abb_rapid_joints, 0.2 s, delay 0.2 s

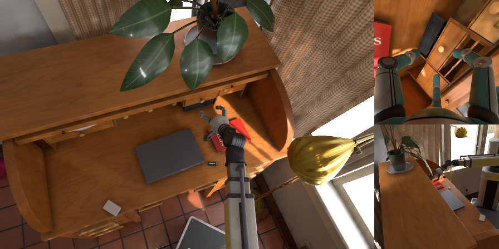R joints 65 40 40 27 -39 -33, 409 -617 169, 58 -58 -57, 40 -40 82, 74, tips 0 -45 147, 39 23 147, -39 22 147. Torso joints 601. Camera 327 -16 1254, 13 -41 -90, -90 -43 6
MoveAbsJ [65.5,40.4,40.4,26.9,-39.5,-33.4], vmax, fine, tool0;
g_MoveTo 74.0;
Set_thumb [0.0,-45.4,146.6];
Set_index [39.1,22.6,146.8];
Set_middle [-38.7,22.1,147.0];
Set_torso [601.0];

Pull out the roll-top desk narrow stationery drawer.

MoveAbsJ [65.6,39.1,39.1,28.0,-38.7,-34.2], vmax, fine, tool0;
g_MoveTo 74.2;
Set_thumb [0.0,-45.9,147.0];
Set_index [38.9,22.1,147.0];
Set_middle [-39.0,22.2,147.0];
Set_torso [556.6];
